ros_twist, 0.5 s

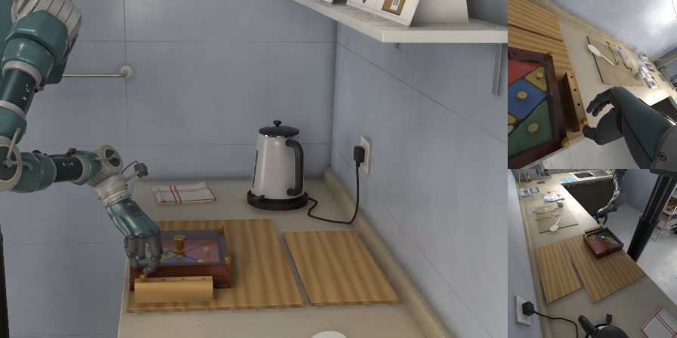R 212 -251 92, -1 1 -100, 53 -85 -1, 25, tips 15 27 125, 23 67 126, 6 67 125, -10 40 66, -22 39 59. Base. Camera -150 -1790 744, 35 90 -27, 93 -36 2

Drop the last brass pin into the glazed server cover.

twist: {linear: {x: 0.000, y: -0.002, z: -0.004}, angular: {x: 0.00, y: 0.00, z: 0.00}}
gripper: {position: 0.025}
thumb: {thumb_x: 0.000, thumb_y: 0.000, thumb_z: 0.000}
index: {index_x: 0.000, index_y: 0.000, index_z: 0.000}
middle: {middle_x: 0.000, middle_y: 0.000, middle_z: 0.000}
ring: {ring_x: 0.000, ring_y: 0.000, ring_z: 0.000}
little: {little_x: 0.000, little_y: 0.000, little_z: 0.000}
cmd_vel: {linear: {x: 0.000, y: 0.000}, angular: {z: 0.000}}
